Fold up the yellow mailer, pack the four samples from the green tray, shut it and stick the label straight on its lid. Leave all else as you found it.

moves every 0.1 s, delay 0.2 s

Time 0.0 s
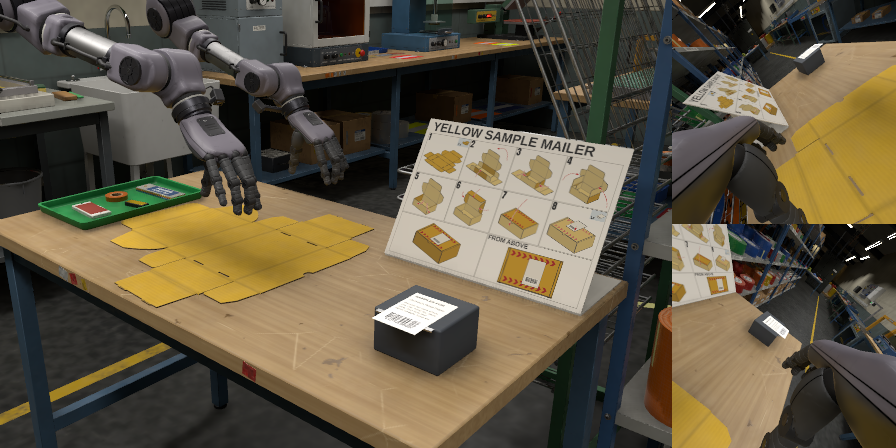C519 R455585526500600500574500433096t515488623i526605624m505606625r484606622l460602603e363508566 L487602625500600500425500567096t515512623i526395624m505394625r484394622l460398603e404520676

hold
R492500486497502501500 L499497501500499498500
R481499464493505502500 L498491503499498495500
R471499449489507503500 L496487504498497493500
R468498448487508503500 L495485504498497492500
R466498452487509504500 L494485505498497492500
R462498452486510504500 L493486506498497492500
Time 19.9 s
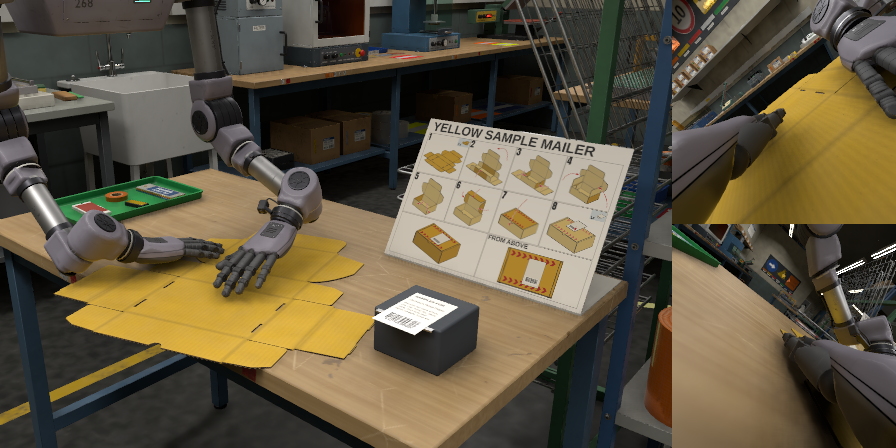C519 R419647580527594522572465560030t555604575i530643596m505654601r480645597l456622585e336567587 L462639555488597480546523586027t556396574i530358598m505351607r480356598l456378586e433574640

L520498515501482500500
Rm500488512 L521498513501482500500
L521499512501482499500m500499498
Rr501495505 L522498511500483499500
L524498512500484499500
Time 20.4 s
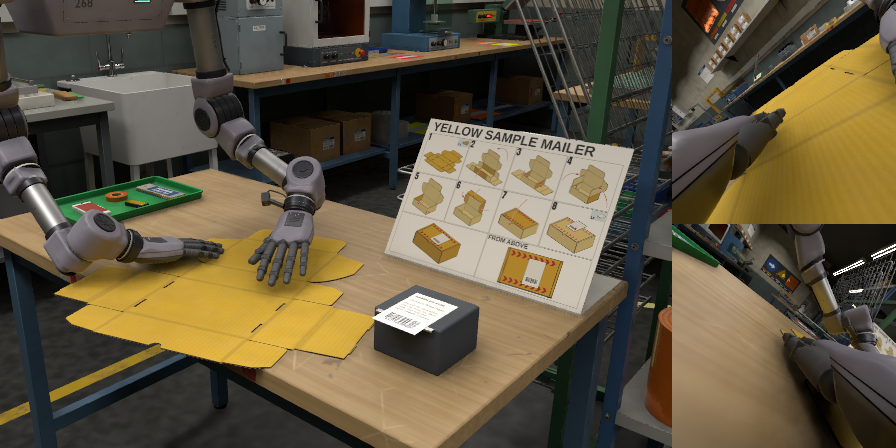C519 R419647580528594522572465560030t555604575i530643597m505654601r480645598l456622585e335567587 L476638564496598479512522597029t556396574i530357597m505346602r480355597l456378586e433573653

L528499511501487499500m500499498
R497505499 L534504512501493500500m500498497
R497504499i499494506 L539509512500497500500
R498503499m500488511 L528515509m500497497
R497502499m500488511 L508519502500501499500
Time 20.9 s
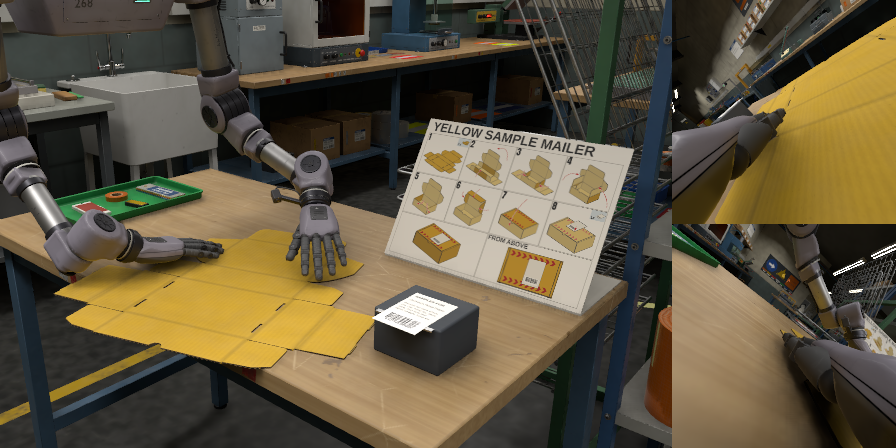C519 R419646580527594522572465560030t555604575i530643597m505654602r480644598l456622585e335567587 L490638570501598479491521597028t556396574i530357597m505349605r480355597l456378586e438572657

R496503499m500487511r501497504 L495514494500503499500m500497496
R496504500i499496504 L493506489500506500500
R496504501m500488510r500498502 L491502486501508500500i500500501m500500499
R495504502i499497503m500487511r501497503 L489502483501509500500i500501501m500501501
Rm500487511 L486502481501510500500i500500501m500503503
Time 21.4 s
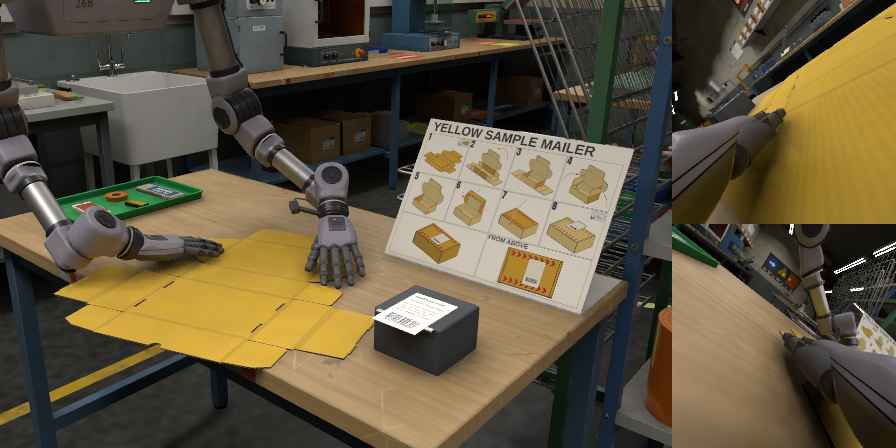C519 R419646581526594522572466560028t555604575i530641599m505652603r480643600l456622585e335567588 L497644570501598478495522597030t556396574i530357597m505344599r480355597l456378586e443572652

R496505502r500499501 L486501480501511500500
R496505501m500488510 L484501479501512500500m500504504r500501501
R495505499m500489510r500500499 L484501478501512500500
R495505498i500498502r500501499 L484502479501511500500m500503504
R495505498i500499502r500501499 L483502480502511500500m500503504
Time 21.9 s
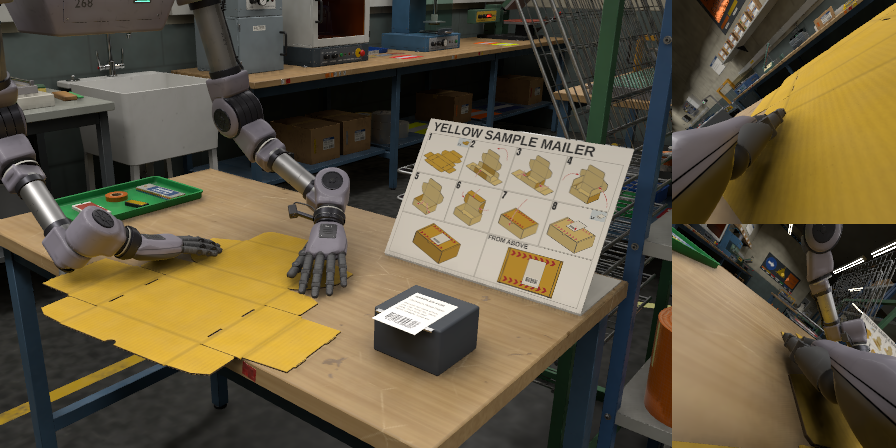C519 R418645581527594522573465559027t555604575i530641599m505650604r480642600l456622585e334566589 L490644560497598478513522597030t556396574i530357597m505346600r480355597l456378586e445572643

R496505498i500499501m500489511r500501499 L485502482502509500500
R496504498i500499501m500489511r500501499 L488502486502507500500
L492502492501504500500i500500499m500504504
Ri500499501m500490510 Li500500499m500504505
Rm500491510 Li500500498
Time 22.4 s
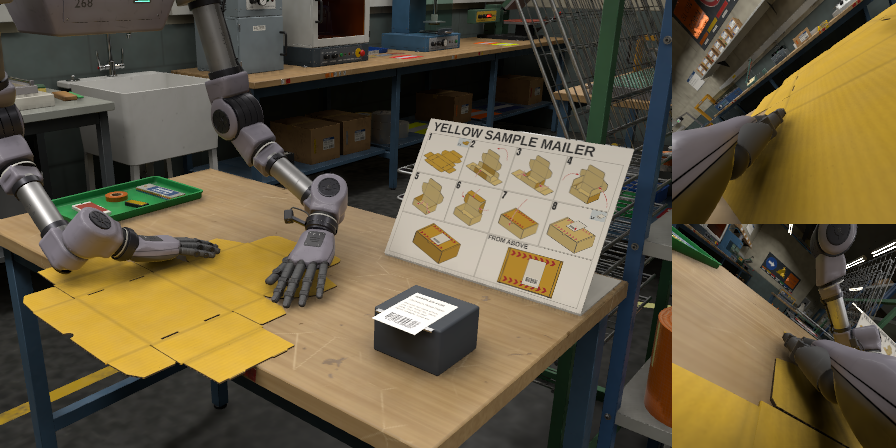C519 R417646580527594522573466560028t555604575i530642598m505652603r480644598l456622585e333567588 L483644550494598479529522593030t556396574i530357597m505346601r480356598l456378586e446572634

Ri500500501m500491509 Li500499497
R498501501m500491509 Li500499497
R498484501i500499501m500492509 Li500499496
R498467499i500499500m500492508 L499500501i500498495m500503503
R496462487499501501500m500498501 L499483501i500498495
